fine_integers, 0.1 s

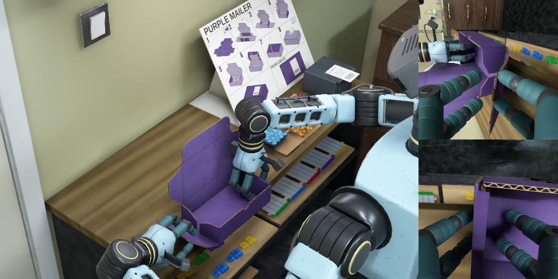R 469 -34 817, 0 0 -100, -14 99 0, 34, tips 18 -24 131, 19 26 131, -19 16 130, -19 -25 132. L 425 236 883, 14 -89 -43, -7 43 -90, 17, tips 19 18 130, 19 -15 129, -19 -14 129, -19 15 129. Base. Camera -275 907 1879, 54 -58 -61, -73 -69 1
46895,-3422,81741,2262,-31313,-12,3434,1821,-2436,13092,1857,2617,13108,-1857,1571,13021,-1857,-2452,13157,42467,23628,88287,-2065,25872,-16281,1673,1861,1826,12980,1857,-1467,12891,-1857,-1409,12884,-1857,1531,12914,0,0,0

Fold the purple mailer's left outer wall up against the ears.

46770,-3643,81049,2311,-31325,293,3290,1823,-2376,13096,1857,2498,13224,-1857,2279,13128,-1857,-2443,13148,43119,20911,91018,-2079,24556,-18004,0,1862,814,12621,1857,-237,12384,-1857,-150,12350,-1857,211,12374,-5,5,0
